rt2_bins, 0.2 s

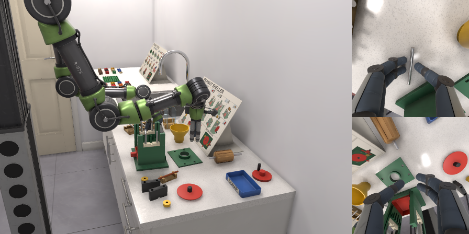R 578 -170 151, 0 0 -100, -41 -91 0, 24, tips 0 -21 145, 12 20 147, -12 20 147. L 479 108 19, 0 0 -100, 61 -79 0, 15, tips 0 17 145, 12 -15 146, -12 -15 146. Base. Camera 124 -1182 709, 31 86 -39, 94 -33 3

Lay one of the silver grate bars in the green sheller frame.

0 128 128 128 128 128 128 206 128 128 128 128 128 128 128 128 128 128 128 128 128 128 128 225 128 128 128 128 128 128 128 128 128 128 128 128
